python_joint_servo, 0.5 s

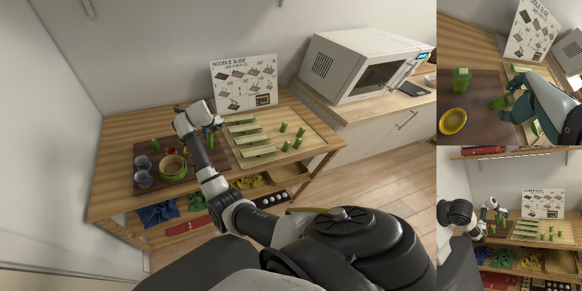R joints 33 -5 85 -32 -90 45, 572 -275 912, 2 1 -100, 63 -78 0, 50, tips 15 14 124, 23 80 126, 6 79 125, -10 41 65, -22 40 58. Torso joints 352. Base. Head -29 47. Camera 78 -41 1451, 57 -33 -75, -48 -88 2
arm.servo_j([0.580, -0.084, 1.477, -0.562, -1.568, 0.791])
arm.gripper.move(0.050)
arm.move_thumb(0.015, 0.014, 0.124)
arm.move_index(0.023, 0.080, 0.126)
arm.move_middle(0.006, 0.079, 0.125)
arm.move_ring(-0.010, 0.041, 0.065)
arm.move_little(-0.022, 0.040, 0.058)
torso.move(0.352)
base.move(0.000, 0.000, 0.000)
head.move(-0.499, 0.819)

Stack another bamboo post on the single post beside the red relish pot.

arm.servo_j([0.618, -0.026, 1.558, -0.506, -1.670, 0.730])
arm.move_middle(0.006, 0.080, 0.125)
arm.move_ring(-0.010, 0.040, 0.066)
arm.move_little(-0.021, 0.039, 0.060)
